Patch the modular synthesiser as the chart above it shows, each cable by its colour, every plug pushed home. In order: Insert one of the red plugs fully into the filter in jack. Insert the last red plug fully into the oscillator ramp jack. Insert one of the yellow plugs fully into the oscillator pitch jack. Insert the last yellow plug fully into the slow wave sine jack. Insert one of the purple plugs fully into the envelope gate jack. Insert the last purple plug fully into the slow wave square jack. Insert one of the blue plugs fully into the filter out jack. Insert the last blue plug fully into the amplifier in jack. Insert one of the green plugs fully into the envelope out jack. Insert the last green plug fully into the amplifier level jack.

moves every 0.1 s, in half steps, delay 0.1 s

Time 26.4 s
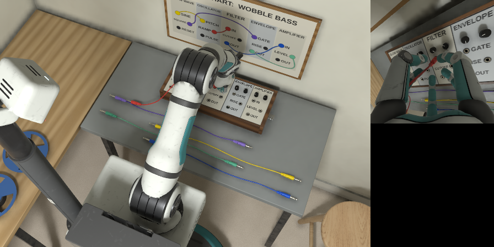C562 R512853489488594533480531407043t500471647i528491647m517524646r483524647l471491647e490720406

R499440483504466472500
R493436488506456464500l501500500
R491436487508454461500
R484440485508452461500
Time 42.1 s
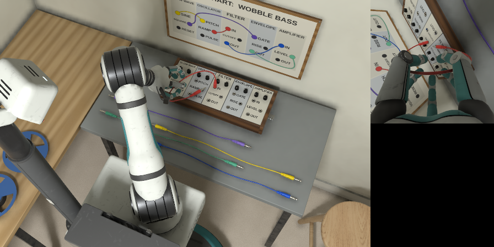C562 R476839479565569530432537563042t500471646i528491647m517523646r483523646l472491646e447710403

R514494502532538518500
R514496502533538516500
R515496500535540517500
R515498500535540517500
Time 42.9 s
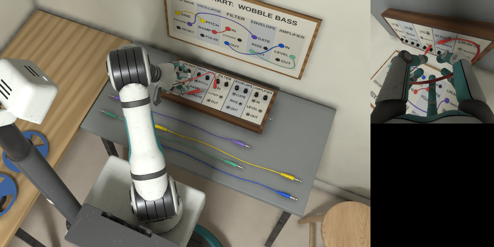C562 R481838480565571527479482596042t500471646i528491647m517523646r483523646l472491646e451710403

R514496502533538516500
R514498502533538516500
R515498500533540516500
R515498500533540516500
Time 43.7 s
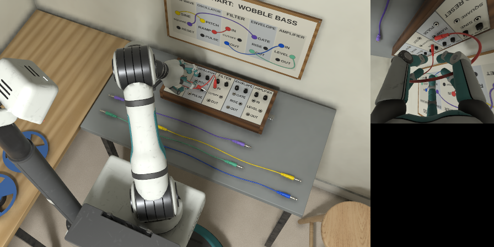C562 R487838482564573525540441570042t500471646i527491647m517523646r483523646l472492646e454711404

R515502500533540516500
R513504498531540515500
R513506498531542514500
R511508497531542514500
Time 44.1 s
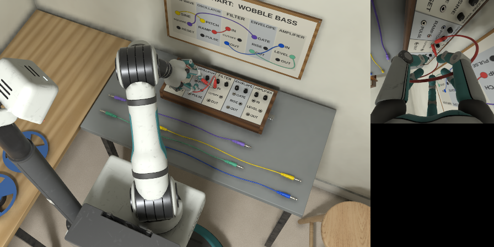C562 R490839482563574523564433538042t500471646i527491647m517523646r483523646l472492646e455711405

R510508495531542514500
R510508495531542514500l500499500
R510510495531540514500
R507510496526534512500
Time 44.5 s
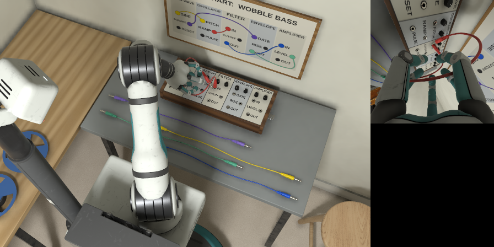C562 R492841482563575521577436500042t500471646i527491647m517523646r483523646l472491646e457713407

R506506495519526508500
R503502497511516505500
R501500496508508502500l500500501
hold
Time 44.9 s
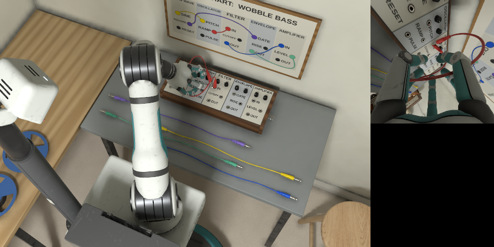C562 R493843482562576520578441479042t500471646i527491647m517523646r483523646l472491646e457714407

hold
hold
R510484495502502501500
R519466493504506501500
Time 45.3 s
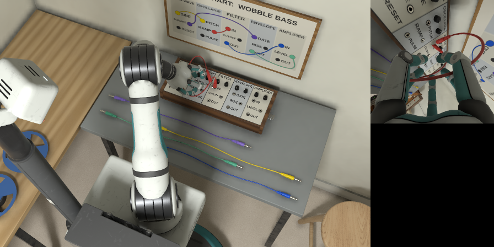C562 R493843482562576520578442478042t500471646i527491647m517523646r483523646l473491647e457714407

R534446491508516500500
R550436494511524497500l500500499
R567444505511530497500
R581462516511534497500
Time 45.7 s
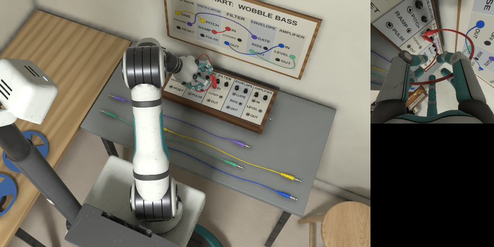C562 R501831481565574517574443464042t500471646i527491647m517523646r483523646l473491647e460709403

R589484524511536497500
R586502528509536498500
R572532525502532499500
R554558520501526498500
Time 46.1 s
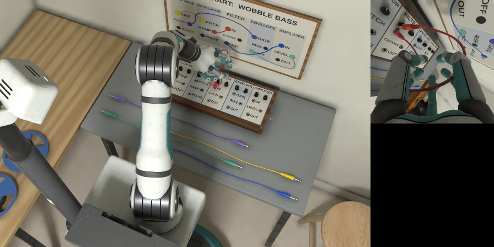C562 R520830486569573503560445442042t500471646i527491647m517523646r483523646l473491646e467713407

R533562514498520499500
R517552507498514499500
R508532502498508499500l500499501
R504516499
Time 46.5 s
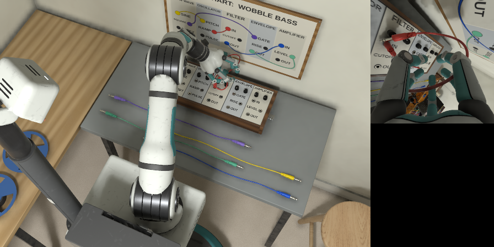C562 R526842489569572492552444435042t500471646i527491647m517523646r483523646l473492646e472727418

hold
hold
hold
R501500498
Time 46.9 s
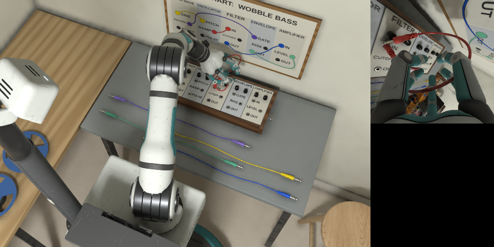C562 R526844489569572491551444435042t500471646i527491647m517523646r483523646l473492647e472729419

Rl500498500
hold
hold
R499486498504498501500
R497474497507496504500
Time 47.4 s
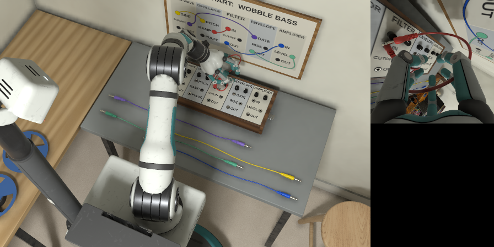C562 R526844489569572492551444435042t500471646i527491647m517523646r483523646l473491647e472729419

R492456500511492505500l499499500
R486448504513490506500
R484460512513490506500
R486482519509492505500
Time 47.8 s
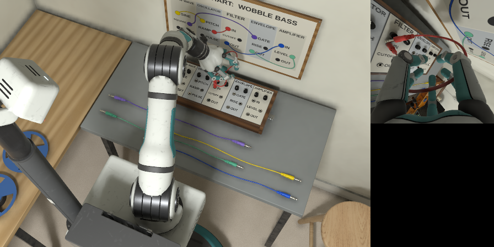C562 R524836490566575501557450434042t500471646i527491647m517523646r483523646l472491647e471721413

R493496517505494504500
R497502510
Rl501501499
hold
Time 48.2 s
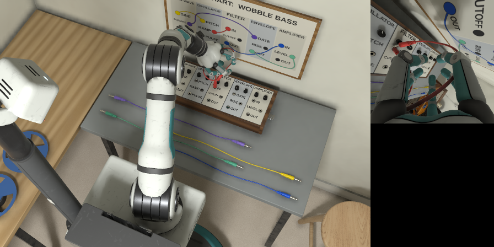C562 R522834494564576507561455435042t500471646i527491647m517523646r483523646l472490647e471720412

Rl501501500
hold
hold
Ri500501500
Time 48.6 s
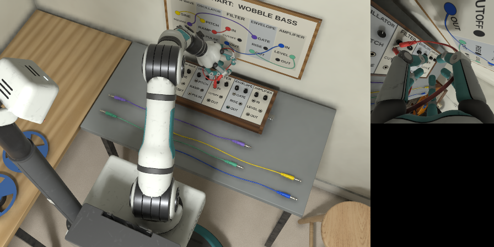C562 R522834494564576507561455435042t500471646i527491647m517523646r483523646l473491647e471720412

hold
R501500498500498500500
R501506502498492499500
R502512507496482499500
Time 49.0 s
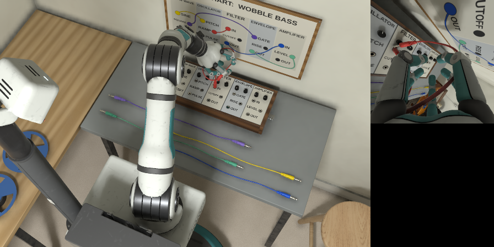C562 R522835494564576507561455435042t500471646i527491647m517523646r483523646l473491647e471720412

R503518511496474499500
R504524514494470498500l499499500
R504526514494468498500
R502528513494466498500l499497500
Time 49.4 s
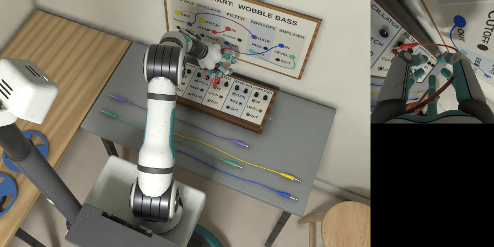C562 R522838497563576515571452449042t500471646i527491647m517523646r483523646l473493646e471721413

R501528511494466498500
R501532511496470499500l499495501
R502538507496474499500
R501544504496482501500l499494501
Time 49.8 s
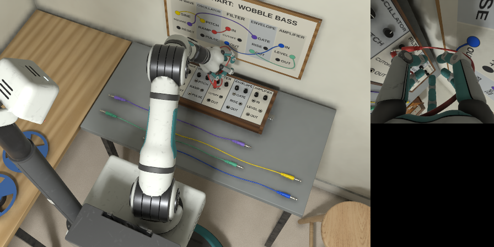C562 R523845500559577526580449470042t500471646i527491647m517523646r483523646l473494646e473723414

R500542500
R500534500502498501500l498494501
R501522498
R501512498
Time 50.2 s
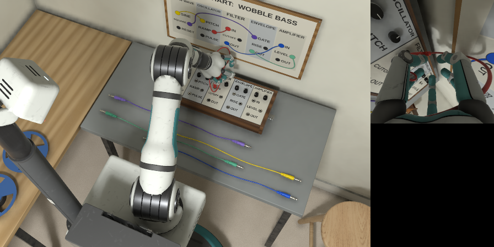C562 R523854501556577530583449478042t500471646i527492647m517523646r483523646l474492646e475727417

R501504498l498496501
Rt500500501
hold
Rt500499501
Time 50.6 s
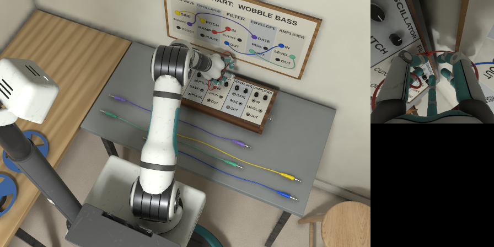C562 R523856501556577530583449478042t500472646i527492647m517523646r483523646l472489647e475729418

R501500498t500501500i498500500m499498500r501499500l502501500
R501504498t500505500i494501500m497496500r503496500l506503500
R501510498t500508500i491502500m495493500r505494500l509504499
R501510498t500510500i489503500m494491500r506492500l511504500
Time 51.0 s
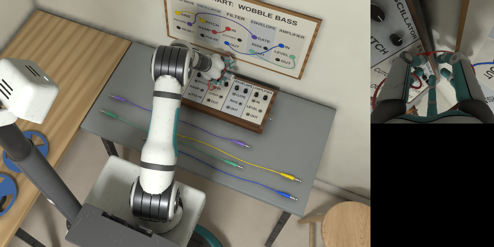C562 R523856501556577530583449478038t500473646i526492647m516522647r484522646l474491647e475729418

R501506498t500511500i489504500m493490500r507491500l511503500
R501502496t500505500i494502500m495493500r506491500l507501500
R501502496t500505500i494502499r503496500l505501499
Rt500501500i498501499r502498499
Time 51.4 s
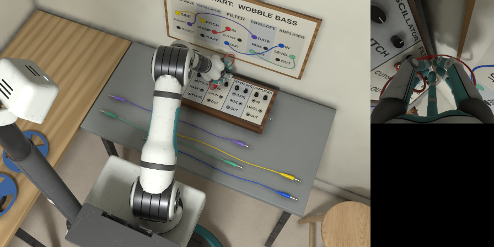C562 R523858501556577530583449478015t500486646i515495647m509512647r491513647l485496647e475730419

Rt500505498i492503496m495494496r504495496l508501496
Rt500511494i484505490m490486490r509487491l516504491
R501496498t500516490i477508484m486481484r513481485l522506485
R501486498t500515490i478507484m487482484r512482485l521506485
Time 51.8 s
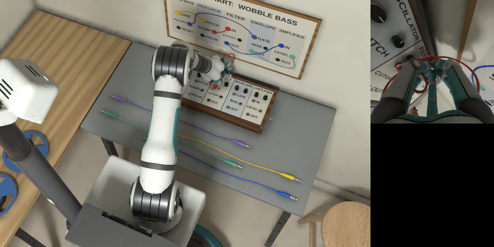C562 R523858501556577530583449478005t500490645i510497645m506508645r494509645l490498645e475730419

R501474498t500498502i502499502m501502502r499501503l497499503
R501464498t500502499i495502497m497495497r502496498l504501498
R501462498t500509494i486505491m491488491r508488491l513504491
R501466496t500501499i498501499m499499499r501498499l502500499
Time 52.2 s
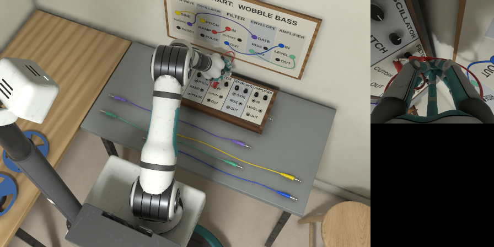C562 R523854502556577530583449477007t500489646i510497646m506509646r493510646l490497646e475727417

R501472496t500499501i502500501m501501501r499500501l498499502
R501482498l497498502
Rr500499500l498498501
hold
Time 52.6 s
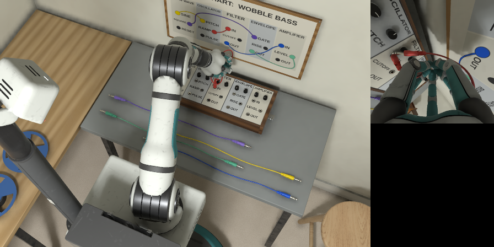C562 R523848501556577530583449478009t500488647i512496647m507510647r493510647l489497647e475724415

Ri499500500
R499492496t500498500i502499500m501501500r499501500l498498501
R495472488t500495500i505498500m503504500r497504500l495497501
R491452483t500492500i508497500m505507500r495506500l490495500
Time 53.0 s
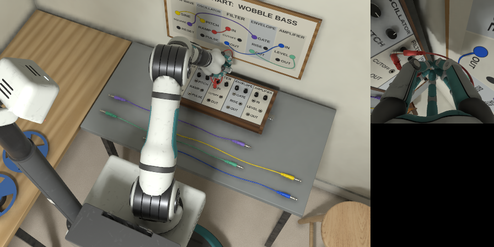C562 R523847501556577530583449478010t500487647i512496647m508510647r492511647l486496647e475724415

R489446480t500490500i510497500m506509500r494508500l487494499
R492452483t500489500i511496500m507510500r493510500l484492498
R497470491t500491500i509497500m506508500l485493498
R497486495l489494499
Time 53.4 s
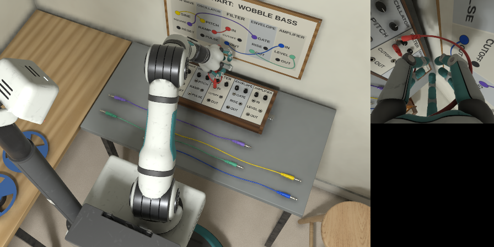C562 R521837498556577530583449478033t500475647i523492646m514520646r486520647l473491646e473716409

hold
Rr499501500l498497501
Rl501498501
Rl503499501
R500500500l504500501
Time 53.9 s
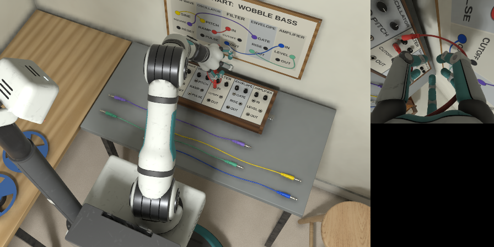C562 R520836498556577530583449478042t500471647i527491646m517523647r483523647l465488646e472715408

R498502508503496505500l505500501
R490506518507494511500l505500501
R485514529511490518500l505500501
R483522535514488523500
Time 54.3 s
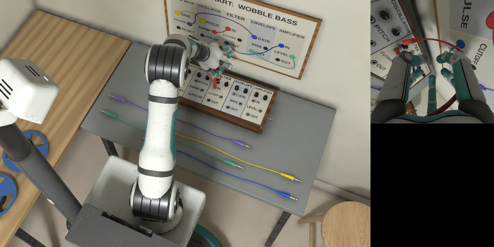C562 R519838501551579534586454479042t500471647i527491646m517523647r483523647l471491647e473715408

R488534528515488521500
R491546516512490516500
R494546507505494510500
R498538499
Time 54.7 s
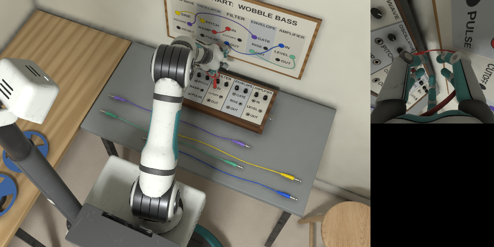C562 R516846507537582545593468483042t500471647i527491646m517523647r483523647l475492646e476719411

R501524496l498497501
R501516496l496497501
Rl494498501
Rl493498501
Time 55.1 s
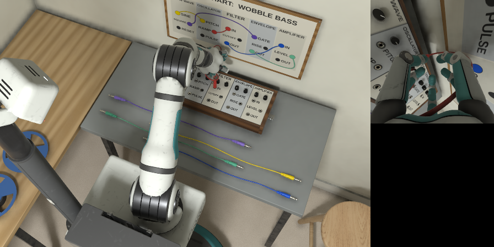C562 R515851507535582545593469483042t500471647i527491646m517523647r483523647l478491646e477722413

Rl492498502
Rl491499502
R503502497t500503500i498501500m499498500r502498500l497501502
R504508495t500506500i495502500m497496500r504495500l502503501
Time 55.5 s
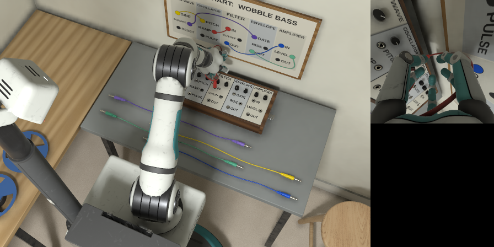C562 R515851507535582545594469483042t500471647i527491646m517523647r483523647l476491646e477722413

R504512495t500509500i492503500m495493500r505493500l506503501
R503512497t500510500i490503500m493491500r506491500l507503501
R503510497t500511500i489504500m493490500r507490500l507503502
Rt500506500i495502500m495494500r504495500l502501502
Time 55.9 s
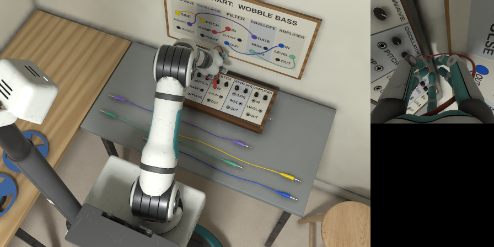C562 R515853507535582544594469483023t500481647i519494647m512516647r488516647l487496645e477723414

R502504499t500505499i494502499m497495499r504495499l501500501
Rt500503498i495501498m497496498r503495497l502500499
Rt500509495i488504493m493490493r508489492l509502494
Rt500501500i498501500m499499500r501498499l498498501
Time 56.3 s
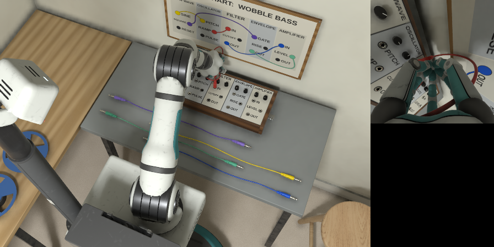C562 R515854507535582544594469483010t500488646i512496646m508510646r493511647l492498645e477724414

Rt500504498i495502497m496495497r504493496l504500498
Rt500510494i486505491m491488491r509486490l512503492
R504498501t500516490i479507484m486482484r514479483l520505486
R504488501t500514491i481506487m488484486r512481485l517504488
R505476504t500513492i483506488m489485488r511482486l515504489
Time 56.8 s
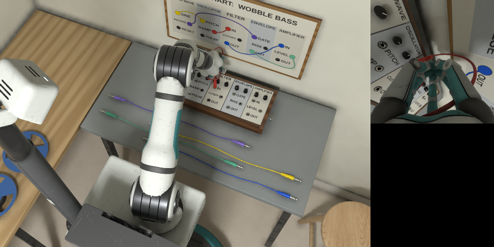C562 R515854507535582544594469483004t500490645i509497644m505507644r495510646l495499643e478724414

R503464503i484506489l515504490
R502454501t500512493m490486489r511483487l514504490
R502442499
R503440497
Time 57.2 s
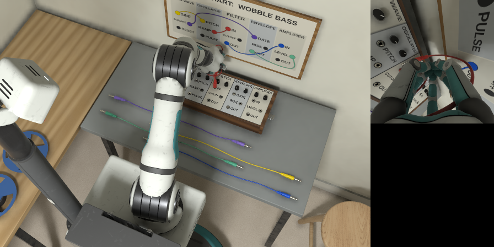C562 R515847507536582545593469483004t500490645i509497644m505507644r495510645l495499643e477720411

R501452496t500511493i485505490m490487489r510484488l513504491
R501468498m491488490l513503491
R501484498i486505491r510485489l512503492
Rt500510494m491488491r509485489
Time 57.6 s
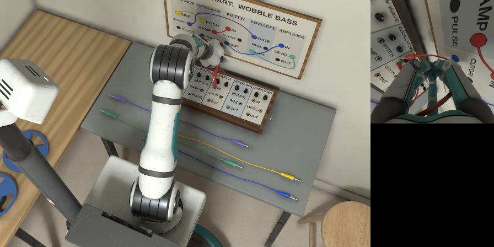C562 R515837507536582545593469483004t500490645i509497644m505507644r495509645l495499643e476715407

Ri487505491
R501498498502500501500m491489491
Rt500499500i502500501m501501501r499499500l496498502
Rt500503498i496502498m497496497r503494496l502500499
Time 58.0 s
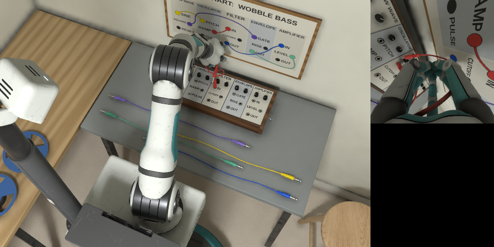C562 R515837507535582545594469483004t500489645i509496644m505507645r494510646l495499643e476715407

R503498497t500509495i489504493m493491493r507488492l509502494
Rt500513493i484506490m490486489r511484488l514504491
R503498497t500513492i484506489m490486489r511483487l515505490
Rr511484488l514504491
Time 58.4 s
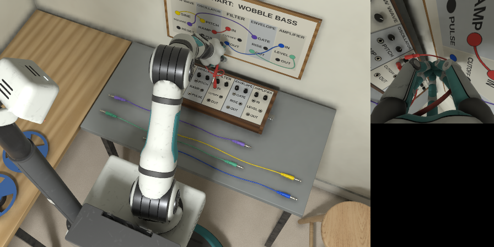C562 R516837507535582545593469483004t500489645i509496644m505507644r494509646l495499643e476714407

R502496499t500511493i486505490m491488490r510485488l512504491
Ri487505491m491488491r509486490l512503492
Rt500511494m492489491l511503492
R501498496l511503493
R502492494t500507495i491504493m494492493r507489491l507502494
R500482492502500499500t500496498i503500498m501502498r499500497l495498500
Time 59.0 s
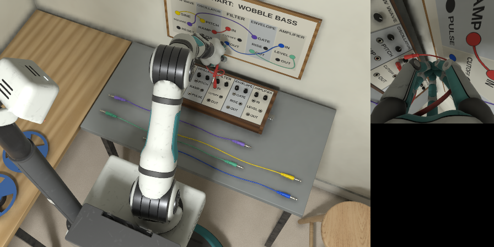C562 R516837507535582545593469483004t500489646i509496644m505507644r494509646l495499643e476714407

R503472482t500485501i515496502m509513502r491511501l482494503
R509466469t500483502i518495503m511516503r489513502l478493504
R515474463t500487502
R516492467r495507501l488496502
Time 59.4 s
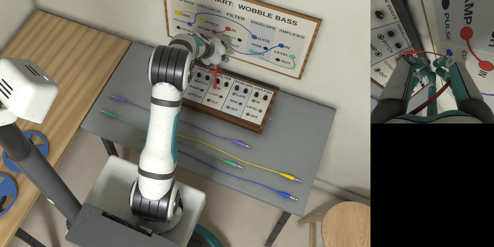C562 R517832504536581546593468483026t500477646i519493645m511516645r488517646l482494645e476710403

R513504479498502501500l492497501
R510506488m501501500
R504504493l498499500
hold
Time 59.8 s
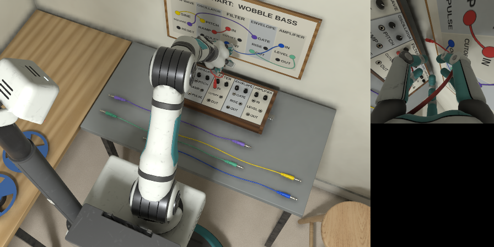C562 R519831500536582545593469482042t500471647i527491647m517523647r483523647l470490647e477709400

Rl501500500
Rl502501500
hold
Rl502501500
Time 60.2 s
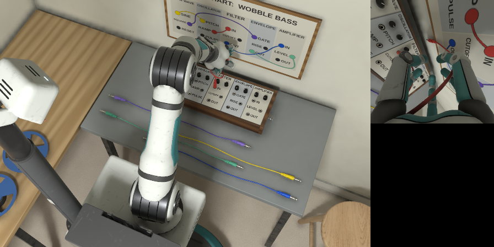C562 R519832499536582545593469482042t500471647i527491647m517523647r483524647l470490647e477709400

hold
Rl502501500
hold
R499498498l501500499
